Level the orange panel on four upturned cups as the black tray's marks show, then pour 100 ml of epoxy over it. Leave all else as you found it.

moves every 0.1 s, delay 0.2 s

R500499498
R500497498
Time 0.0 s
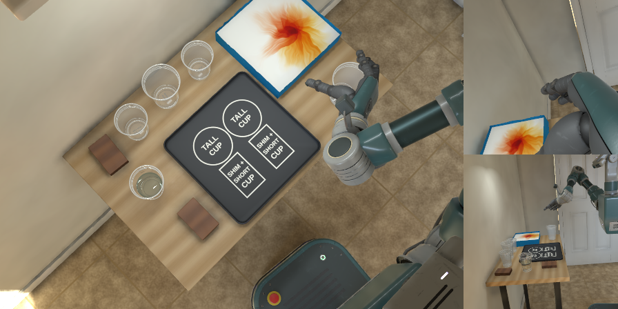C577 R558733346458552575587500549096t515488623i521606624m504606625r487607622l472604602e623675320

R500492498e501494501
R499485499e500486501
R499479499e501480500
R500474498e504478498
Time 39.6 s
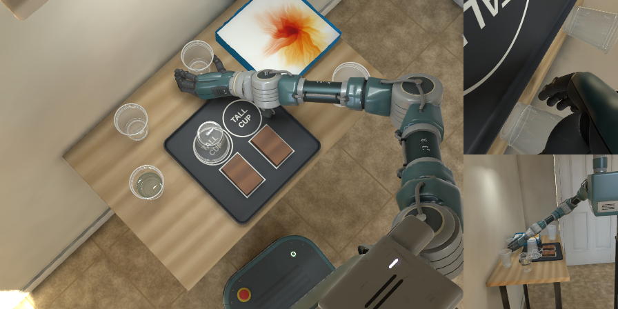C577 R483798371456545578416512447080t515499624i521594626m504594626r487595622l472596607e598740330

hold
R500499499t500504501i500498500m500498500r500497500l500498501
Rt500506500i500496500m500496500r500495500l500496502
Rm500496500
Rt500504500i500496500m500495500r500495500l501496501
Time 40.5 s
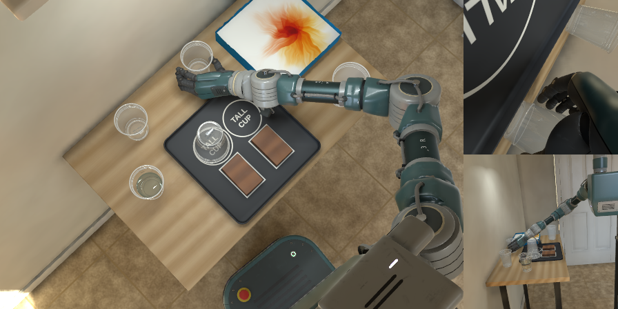C577 R483798371456545578416511447065t515507624i521588626m504587626r488587622l473588609e598740330

Rt500504500i500496500m500495500r500495500l500496500
Rt500499500i500496500m500495500r500495500l500495500
Ri500496500m500500499r500495500l500495500
Rt500504500i500499500m500500499r500497500l500499500
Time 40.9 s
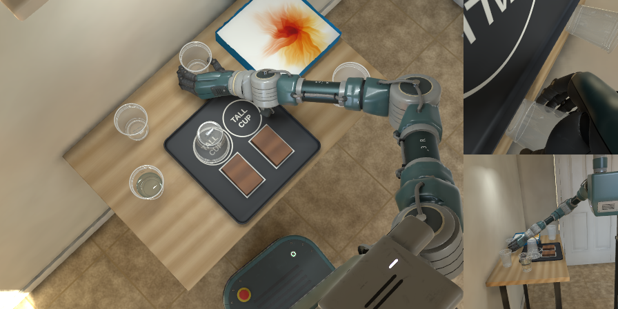C577 R483798371456545578416511447058t515510624i521583626m504582626r488582622l473581609e598740330

R500498499t500507500m500500499r500499500l500501500
R500489499m500499500l500501500
R500478499t499505500i500498500
R500464498
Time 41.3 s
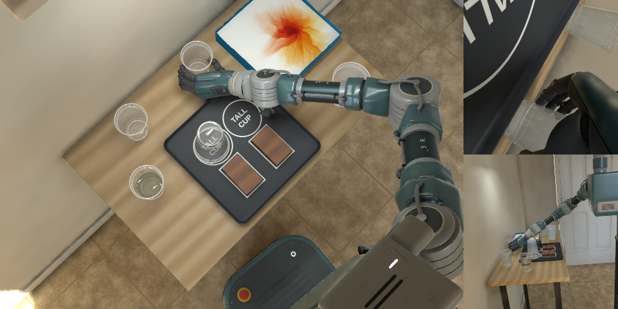C577 R483796372457545578416512447057t516510624i521583626m504581625r487580622l473580609e598739330

R500455497499501500500
R501448495497502502500
R502448491493503504500
R505453481485505509500
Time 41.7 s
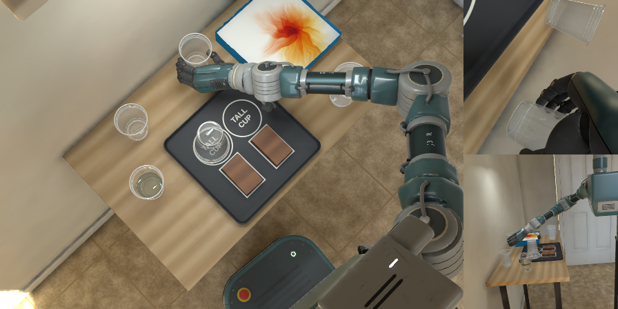C577 R483779371457546578415510448057t515510624i521582626m504581625r487580622l473580609e602728335

R507461472477508513500
R509474467472510515500
R509484466470510516500
R510492466469509516500
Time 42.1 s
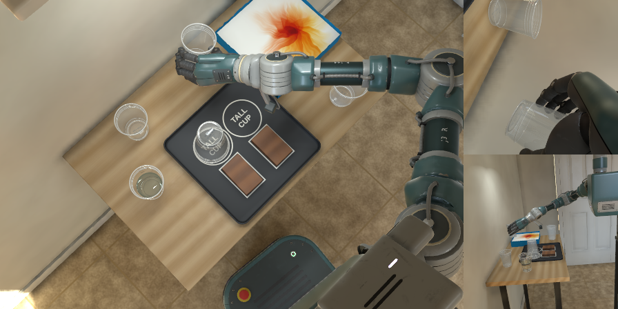C577 R486763361456561566411481458057t515510624i521582626m504581625r487580622l473580609e610724334

R510494466468508516500
R510494466468508515500
R510494466468507514500
R510495466468506514500
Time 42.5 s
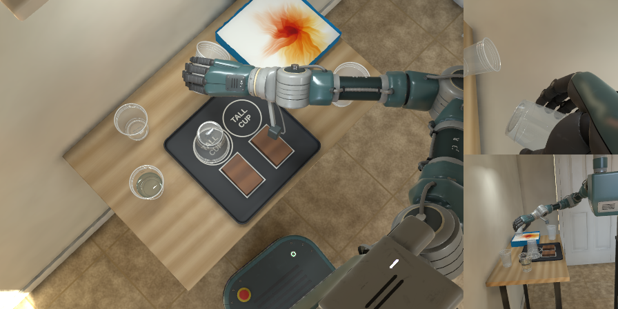C577 R490760348448574543415451483057t515510624i521582626m504581625r487580622l473580609e619732326

R510496466467505514500
R510496466466504514500
R510496467466503513500
R510497467466502512500
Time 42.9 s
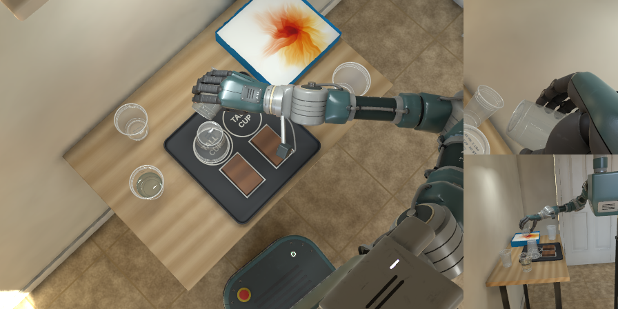C577 R494758333435575510427435518057t515510624i521582626m504581625r487580622l473580609e627740317

R510498467466502512500
R510498466466501511500
R510499466466500511500
R509504468466501511500
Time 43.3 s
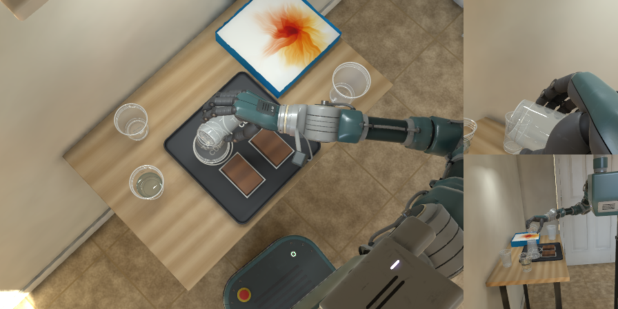C577 R499756316422556474440443557057t515510624i521582626m504581625r487580622l473580609e633747305

R509511471466502511500
R509523476468505511500
R509534484471507511500
R508541491478509510500
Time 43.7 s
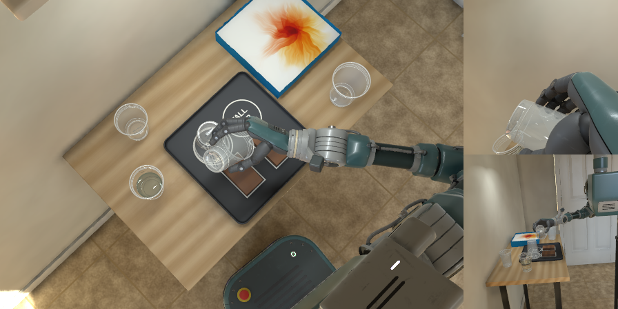C577 R503758305415529457449465578057t515510624i521582626m504581625r487580622l473580609e637753291

R505540498485510508500
R503533501490508506500
R502524501494506504500
R501513501497503502500
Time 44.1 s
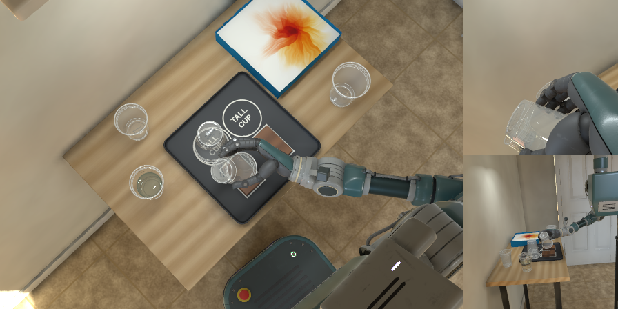C577 R505773303407504464464485592057t515510624i521582626m504581625r487580622l473580609e636759281

R500505499499501500500
hold
R499499499
R499500499501500500500
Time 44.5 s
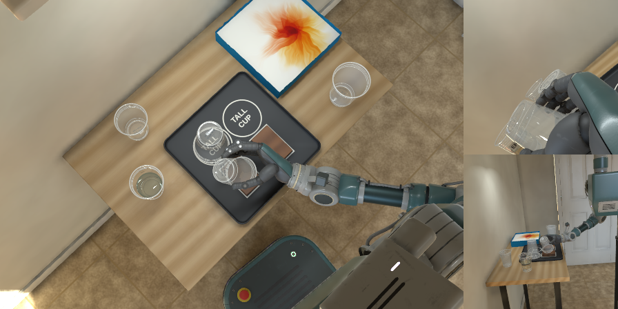C577 R506778303406500467468488594057t515510624i521582626m504581625r487580622l473580609e635761279

R500505500502500501500
R502510501504500501500
R505510502504500501500
R509508502503500501500
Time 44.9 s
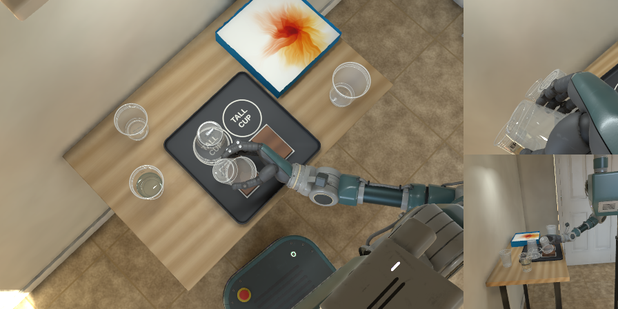C577 R506779303405500467468486594057t515510624i521582626m504581625r487580622l473580609e635761280

R511508503502500500500
R512507503
R512507503
R511507503
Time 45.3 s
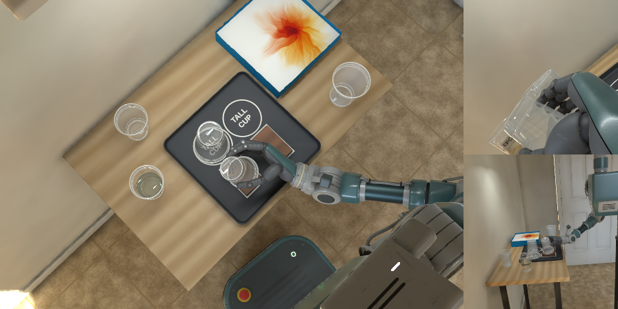C577 R511783305405500467468481593057t517510625i521582626m504581625r487580622l473580609e636758283

R506504502
R502502500
hold
Rt496504500
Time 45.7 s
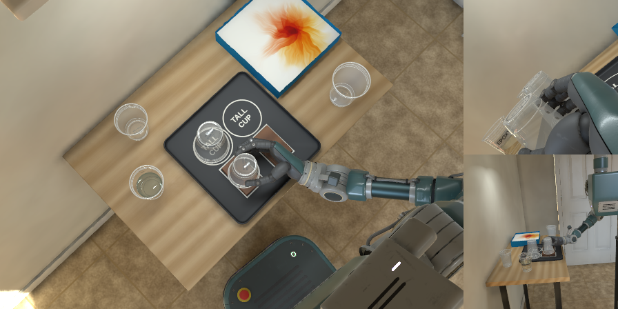C577 R514784306405500467468481593057t517510625i521582626m504581625r487580622l473580609e638756284

Rt497503500i500499500
Rt499501500r500499500
R500500500t501500500i500501500m500501500r500501500l500501500
R500499499t500499500m500502500r500502500l500502500
Rt500498500i500502500m500503500r500502500l500503500
R499498499t500497500i500503500m500503500r500503500l500503500
R500497500t499494500i500506500m500506500r500507500l500507500
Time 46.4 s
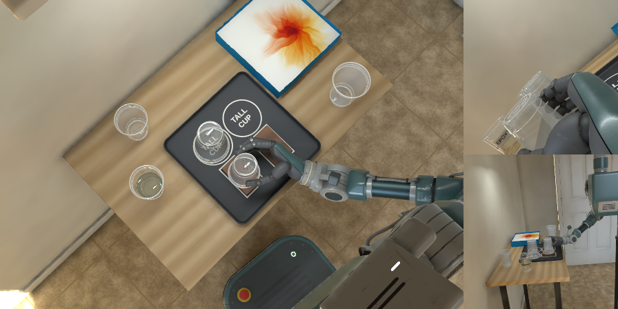C577 R514784306405500467468482593060t517508625i521583626m504583625r487581622l473581609e638756284

R506492502t499490500i500511500m500511500r500514500l500512498
R515487504t498486500i500514500m500515500r500517500l500514496
R525481509503501498500i500511499m500512500l500510496
R531478514507503495500r500506499l500507497
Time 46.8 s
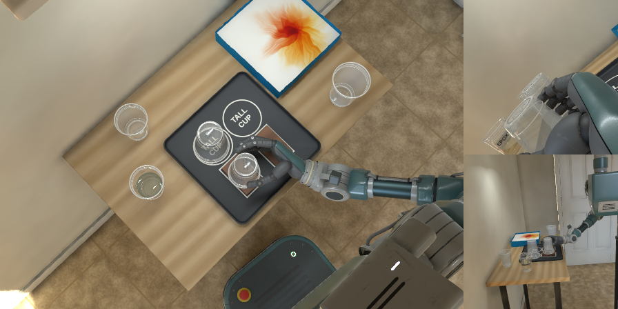C577 R516782307405500467468482593078t516500625i521593626m504592625r487593622l472592608e641753285

R527485518516504489500i500502500
R519495520524505484500
R512503521527505481500
R509506520528504479500
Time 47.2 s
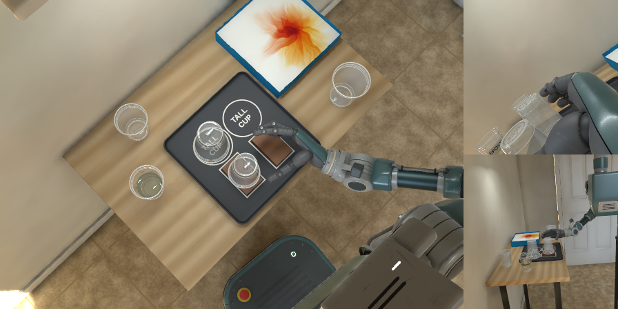C577 R528776315405521475469467589095t515492624i521602625m504601625r487602621l472601604e650741285

R508507519528503479500
R508507518528503479500
R510508517528503478500
R511507515527503477500
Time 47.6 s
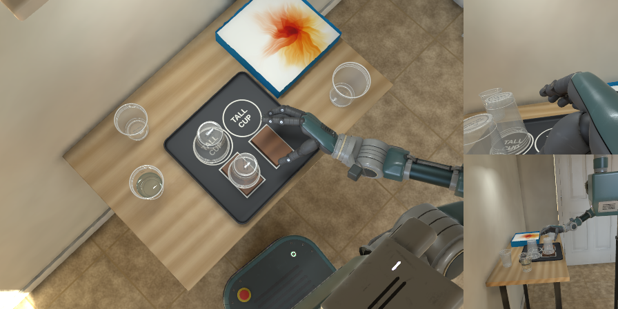C577 R532780324415551493461446575095t515492624i521602626m504601625r487602621l472601604e652742278

R512506512527503477500
R514506510527503477500
R515506509526503476500
R516506508525504475500
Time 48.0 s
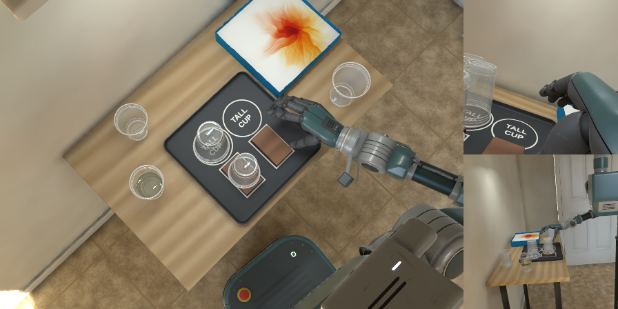C577 R539784332440576526441436550095t515492624i521602626m504601625r487602621l472601604e651747266

R517505506524504474500
R519505504522504473500
R520505503521504473500
R520505503520504472500
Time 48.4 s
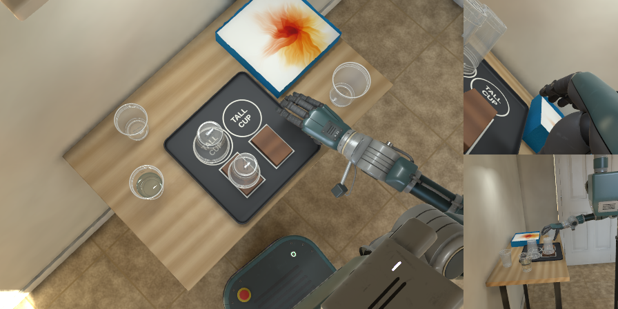C577 R548787336472578556421448533095t515492624i521602626m504601625r487602621l472601604e647753254

R521505502518504470500
R522505502517504469500e486509479
R523505502515504469500
R522505502512503469500
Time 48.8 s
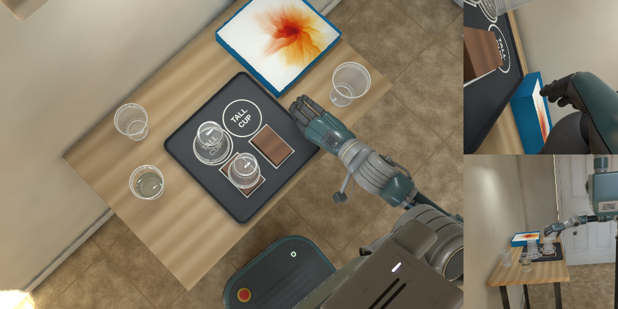C577 R557788338503566575408473528095t515492624i521602626m504601625r487602621l472601604e642757244

R517504502508502475500
R511503502505502483500
R505502501502501491500
hold
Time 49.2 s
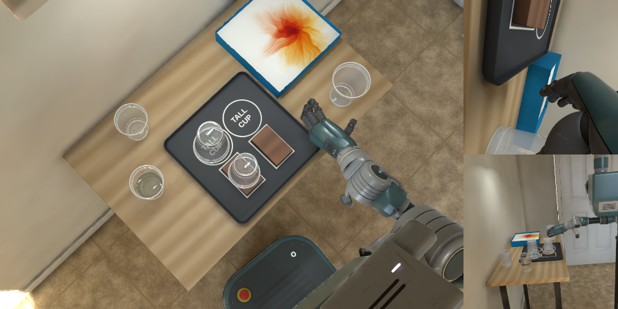C577 R568790339531546583405509530095t515492624i521602626m504601625r487602621l472601604e639759241

hold
hold
hold
hold
R499500500
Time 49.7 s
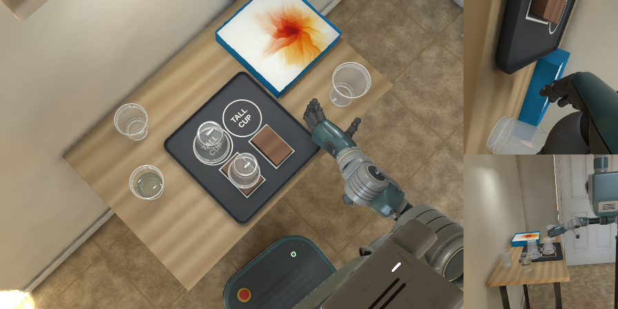C577 R568790340532545583405511530095t515492624i521602626m504601625r487602621l472601604e639759242

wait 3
R502503507t500504500i500498500m500496500r500497500l500497501
R505507515
R508509522i500497499m500497500l500499501
R509510524t500508501i500497500m500498500
R509510523t499500500i500499500m500500501l500498501
